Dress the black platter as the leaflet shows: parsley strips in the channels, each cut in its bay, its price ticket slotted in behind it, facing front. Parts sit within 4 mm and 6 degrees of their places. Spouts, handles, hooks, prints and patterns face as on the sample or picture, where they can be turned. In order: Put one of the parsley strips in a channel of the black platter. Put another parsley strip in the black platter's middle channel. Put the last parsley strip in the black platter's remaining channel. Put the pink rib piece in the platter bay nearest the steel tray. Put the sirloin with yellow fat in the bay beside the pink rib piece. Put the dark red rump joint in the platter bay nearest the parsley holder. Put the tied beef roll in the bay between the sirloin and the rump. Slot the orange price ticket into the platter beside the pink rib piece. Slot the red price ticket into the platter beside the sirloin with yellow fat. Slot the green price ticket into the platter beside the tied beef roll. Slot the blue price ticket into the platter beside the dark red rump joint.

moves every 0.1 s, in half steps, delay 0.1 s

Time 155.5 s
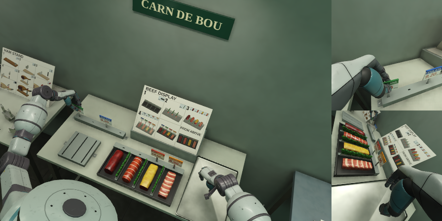C548 R588833426516598506461501592059t521519653i530598655m506597655e621747294 L394838554544589487462506408000t521454653i530434655m506432654e347807427

L498462493
L494460484t501490497
L496464470m500503499
L505470458
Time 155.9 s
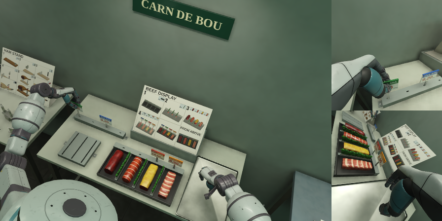C548 R588833426516598506461501592059t521519653i530598655m506597655e621747294 L393830551544589488462506408000t521453652i530434654m506432654e343806425

L524478450
L549486449
L574492449
L592498452
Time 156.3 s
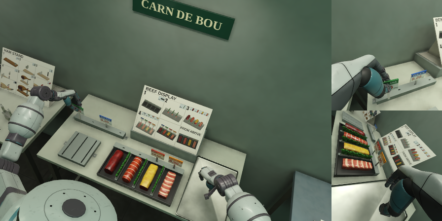C548 R587833426516598506461501592059t521519653i530598655m506597655e621747294 L402827540544589488463506407000t521453652i530434654m506432654e338809418

L597498454
L600498452
L598496452
L598498452
